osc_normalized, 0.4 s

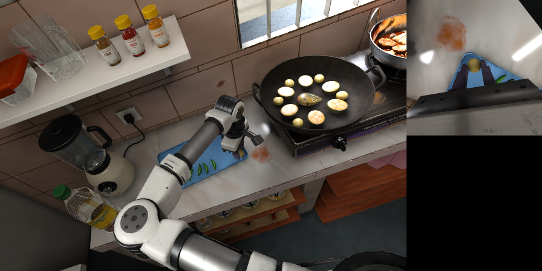R 713 29 694, -1 0 -100, -74 67 0, 29. Base. Camera 288 102 1382, 62 3 -78, -25 -94 -24

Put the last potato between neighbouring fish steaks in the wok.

[-0.207, -0.184, 0.460, 0.003, -0.003, -0.204, 0.56, 0.000, 0.000, 0.000]
